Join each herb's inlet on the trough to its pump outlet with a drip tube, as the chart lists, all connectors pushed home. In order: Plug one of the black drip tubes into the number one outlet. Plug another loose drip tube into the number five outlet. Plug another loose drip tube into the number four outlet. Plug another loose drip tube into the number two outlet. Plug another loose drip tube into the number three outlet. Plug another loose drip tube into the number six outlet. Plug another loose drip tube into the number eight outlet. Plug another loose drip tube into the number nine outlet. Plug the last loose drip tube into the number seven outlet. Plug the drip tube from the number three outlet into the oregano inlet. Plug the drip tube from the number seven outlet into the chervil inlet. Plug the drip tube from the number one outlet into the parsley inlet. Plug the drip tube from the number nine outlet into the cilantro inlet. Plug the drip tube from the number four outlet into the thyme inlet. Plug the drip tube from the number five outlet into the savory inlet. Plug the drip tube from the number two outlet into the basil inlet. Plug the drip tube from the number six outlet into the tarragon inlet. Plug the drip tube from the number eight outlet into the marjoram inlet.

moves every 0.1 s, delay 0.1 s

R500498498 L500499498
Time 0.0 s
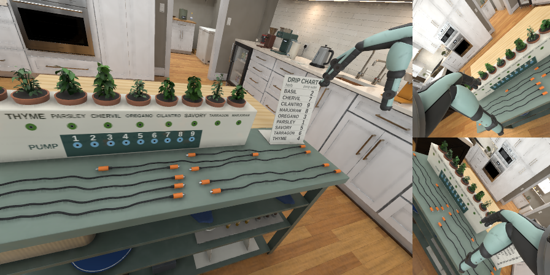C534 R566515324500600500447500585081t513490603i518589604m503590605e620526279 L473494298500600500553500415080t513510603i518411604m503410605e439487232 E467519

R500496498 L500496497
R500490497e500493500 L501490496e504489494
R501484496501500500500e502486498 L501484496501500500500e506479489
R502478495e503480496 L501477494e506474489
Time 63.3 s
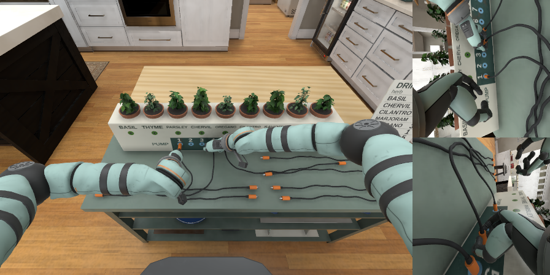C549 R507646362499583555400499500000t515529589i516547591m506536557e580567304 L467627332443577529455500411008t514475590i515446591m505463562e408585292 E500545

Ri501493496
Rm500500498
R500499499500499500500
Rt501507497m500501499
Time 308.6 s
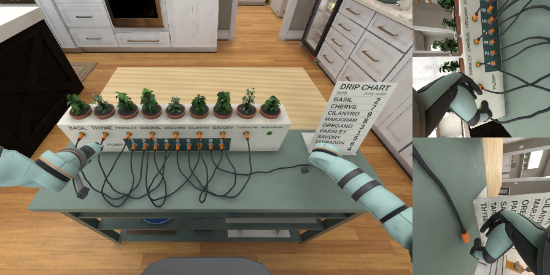C549 R621648348563576487519500598008t514525591i515554592m505537562e611598261 L407618333442576529455500411007t514475590i515446592m505464562e377531272 E500545

hold
R500504497500498501500
R501509495500496501500
R502513496501496500500
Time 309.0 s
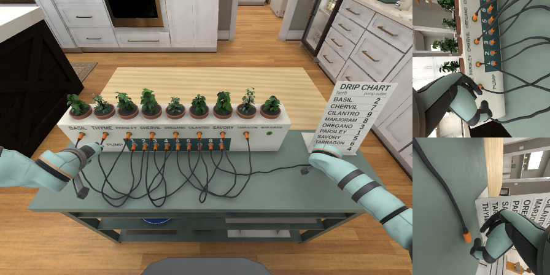C549 R622651347563577489517500599008t514525591i515554592m505537562e611598260 L407618333442576529455500411007t514475590i515446592m505464562e377531272 E500545

R501516497501497500500
R500513498500498500500
R500508499
hold
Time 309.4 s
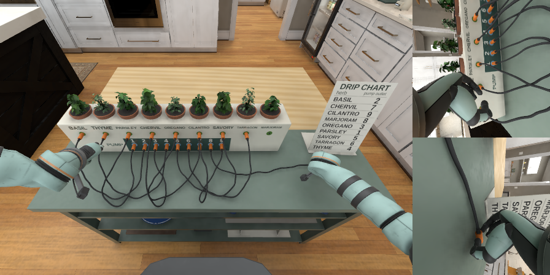C549 R622657347564576491514500599008t514525590i515554592m505537562e610599259 L407618333442576529455500411007t514475590i515446592m505464562e377531272 E500545

hold
Rt500503500i500497500
Rt501505500i501495500
hold
Ri500495500
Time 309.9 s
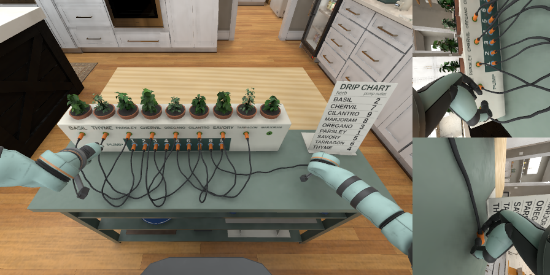C549 R622657347564577491514500599004t514527590i515552592m505536562e610600260 L407618333442576529455500411007t514475590i515446592m505464562e377531272 E500545

Rt500501498i500497498
R500500499t501508495i502490494m500500498
Rt502514491i503485490m500500497
Rt502514493i503486492
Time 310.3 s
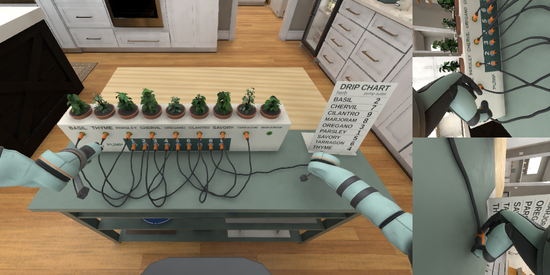C549 R622657347564577491514500599003t515528590i515550591m505536561e610600260 L407618333442576529455500411007t514475590i515446592m505464562e377531272 E500545

Rt502515492i503485491m500500497
hold
Rt502517491i504483490m500500497
hold
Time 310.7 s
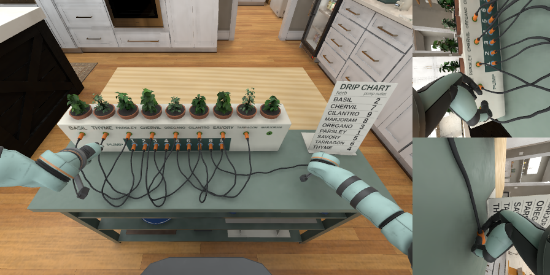C549 R622657347564577492514500599002t515529590i515550591m505537557e610600260 L407618333442576529455500411007t514475590i515446592m505464562e377531272 E500545

hold
R499490499500498500500m500500498
R497481499500495500500
R492479500499490501500t502513493i503487492m500500498
R486481500498485502500t501510495i502490494m500500498
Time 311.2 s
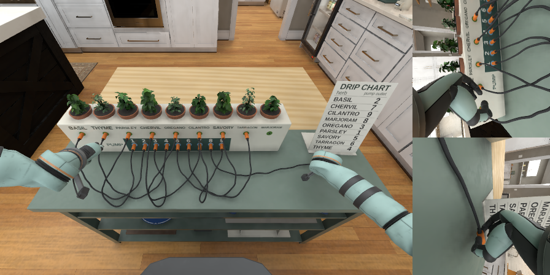C549 R620652347564577495508500600002t515529590i515550592m505537555e614597257 L407618333442576529455500411007t514475590i515446592m505464562e377531272 E500545

R482483500498483502500t501508496i502492495m500501498
R480486501498482502500t501510495i502490494e514483498
R479488501498482502500t501511494i502488493
R478489501498482502500t502513493i503487492
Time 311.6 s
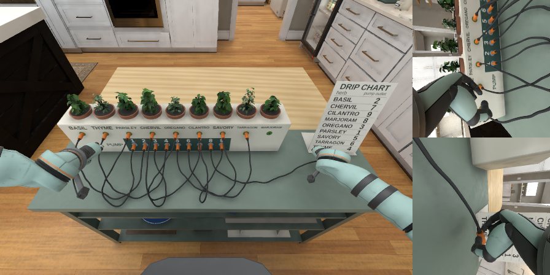C549 R612646348561578509482503598002t515529590i515550592m505537553e620590256 L407618333442576529455500411007t514475590i515446592m505464562e377531272 E500545

R478490501499482503500t502515492i502485490
R478490501499482503500t503516491i499484489
R477490501498482502500
R477490501498482502500
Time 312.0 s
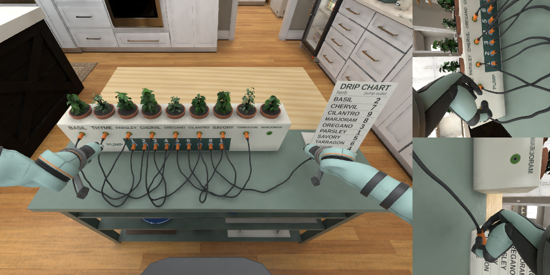C549 R602642349555581523456504590002t514529589i515549591m505538553e623584257 L407618333442576529455500411007t514475590i515446592m505464562e377531272 E500545

R478490502498482503500
R478490502498482503500
R477490501498482502500
R477490501498481502500
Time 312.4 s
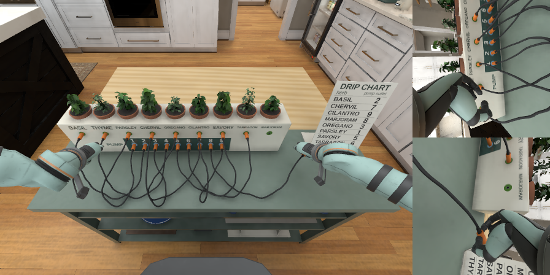C549 R592638351544583534433505574002t514529589i516549591m505538553e625578260 L407618333442576529455500411007t514475590i515446592m505464562e377531272 E500545

R477490501498481503500
R478489501498482503500
R478489501498482502500
R477490502498482502500
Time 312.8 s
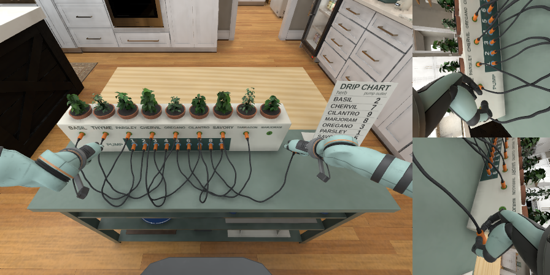C549 R581634352531585543415505553002t514529589i516549591m505538553e625570265 L407618333442576529455500411007t514475590i515446592m505464562e377531272 E500545

R478490502498482502500
R478490501498482502500
R478490502498482503500
R478491504498482503500
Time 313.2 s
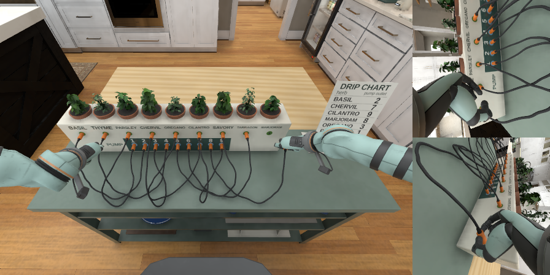C549 R571631353517587547404503528002t514529589i516549591m505538553e623565271 L407618333442576529455500411007t514475590i515446592m505464562e377531272 E500545

R478492507498482502500t503514493i503485490
R480494509498483502500t503511495i502488492
R487497511499488502500t503513493i503486491
R494500510499493501500t503515492i504485490
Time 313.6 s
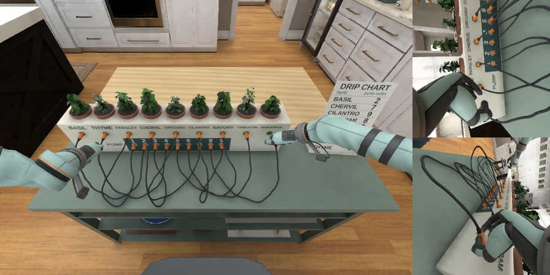C549 R562629357502588547400500503002t515529590i515549591m505538553e618569278 L407618333442576529455500411007t514475590i515446592m505464562e377531272 E500545

R498501506t502516491
R500499501500499500500t502514493i503486491
Rt501510496i502489494
Rt501506498i502493496
